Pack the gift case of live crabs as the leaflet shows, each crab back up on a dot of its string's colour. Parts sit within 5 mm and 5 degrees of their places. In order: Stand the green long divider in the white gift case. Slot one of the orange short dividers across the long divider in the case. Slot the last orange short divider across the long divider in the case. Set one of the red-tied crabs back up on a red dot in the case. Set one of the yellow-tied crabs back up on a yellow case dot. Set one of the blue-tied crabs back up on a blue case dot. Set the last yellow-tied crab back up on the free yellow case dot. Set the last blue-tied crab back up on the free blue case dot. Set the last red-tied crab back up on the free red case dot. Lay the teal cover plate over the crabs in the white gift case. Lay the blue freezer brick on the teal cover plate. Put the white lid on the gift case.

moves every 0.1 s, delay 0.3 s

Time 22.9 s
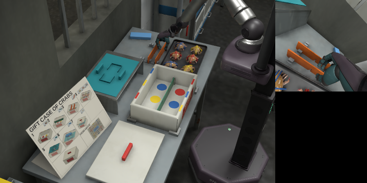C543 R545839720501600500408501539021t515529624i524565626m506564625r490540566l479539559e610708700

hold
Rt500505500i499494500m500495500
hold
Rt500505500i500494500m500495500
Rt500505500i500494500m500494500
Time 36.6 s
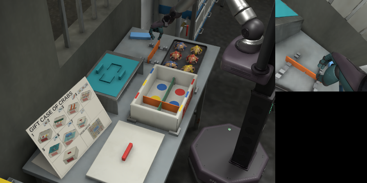C543 R534823725500600500408500539020t515530624i523565626m507565625r490540566l479539560e611702696

R501532500
R501526500
R501519500
R501510499
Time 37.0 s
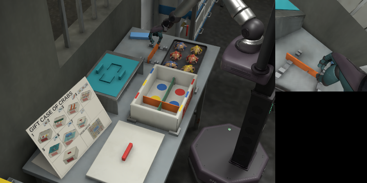C543 R534833725500600500408500539020t515530624i523565626m507565625r490540566l479539560e607709699

R501504499
hold
hold
Rt500504500i500495500m500495500
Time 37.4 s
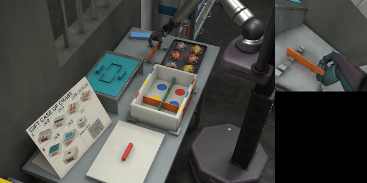C543 R534841725500600500408500539020t515530624i523565626m507565625r490540566l479539560e605715701

hold
Rt500504500i500494500m500495500
Rt500504500i500494500m500495500
Ri500494500m500495500
Rt500503500i500494500m500495500
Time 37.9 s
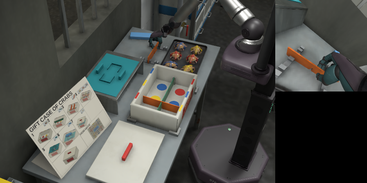C543 R534841725500600500408500539014t515532624i524561626m507561625r490540566l479539560e605715701

Rt500504501i500494500m500494500
Rt500504501m500495500
Rt500501500i500497499m499499500
Rt501506497i499495498m499498498r500500499l500500499
